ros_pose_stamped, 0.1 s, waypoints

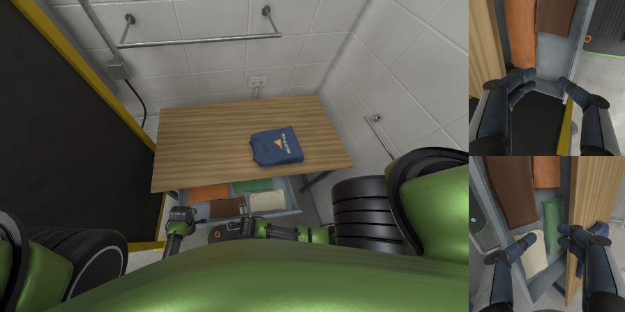R 239 -77 865, 68 -1 -73, 73 0 68, 32, tips 0 -25 145, 12 24 146, -12 24 146. L 232 198 886, 36 0 -93, -93 1 -36, 32, tips 0 25 145, 12 -24 146, -12 -24 146. Base. Head -8 62. Camera 107 -9 1806, 46 -6 -89, -14 -99 0
right_pose: {position: {x: 0.2385, y: -0.0772, z: 0.8652}, orientation: {x: 0.659, y: 0.656, z: 0.258, w: 0.263}}
right_gripper: {position: 0.0322}
right_thumb: {thumb_x: 0.0000, thumb_y: -0.0250, thumb_z: 0.1452}
right_index: {index_x: 0.0115, index_y: 0.0242, index_z: 0.1461}
right_middle: {middle_x: -0.0115, middle_y: 0.0243, middle_z: 0.1462}
left_pose: {position: {x: 0.2323, y: 0.1979, z: 0.8859}, orientation: {x: -0.692, y: 0.698, z: -0.129, w: 0.131}}
left_gripper: {position: 0.0323}
left_thumb: {thumb_x: 0.0000, thumb_y: 0.0251, thumb_z: 0.1454}
left_index: {index_x: 0.0115, index_y: -0.0243, index_z: 0.1464}
left_middle: {middle_x: -0.0115, middle_y: -0.0242, middle_z: 0.1464}
base: {forward: 0.0000, left: 0.0000, turn_left: 0.000}
head: {pan: -0.138, tilt: 1.082}

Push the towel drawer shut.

right_pose: {position: {x: 0.2346, y: -0.0772, z: 0.8664}, orientation: {x: 0.661, y: 0.653, z: 0.260, w: 0.262}}
right_gripper: {position: 0.0324}
right_thumb: {thumb_x: 0.0000, thumb_y: -0.0249, thumb_z: 0.1452}
right_index: {index_x: 0.0115, index_y: 0.0240, index_z: 0.1461}
left_pose: {position: {x: 0.2282, y: 0.1979, z: 0.8871}, orientation: {x: -0.693, y: 0.698, z: -0.130, w: 0.128}}
left_gripper: {position: 0.0327}
left_thumb: {thumb_x: 0.0000, thumb_y: 0.0252, thumb_z: 0.1456}
left_index: {index_x: 0.0115, index_y: -0.0245, index_z: 0.1468}
left_middle: {middle_x: -0.0115, middle_y: -0.0243, middle_z: 0.1462}
base: {forward: -0.0243, left: 0.0000, turn_left: -0.001}
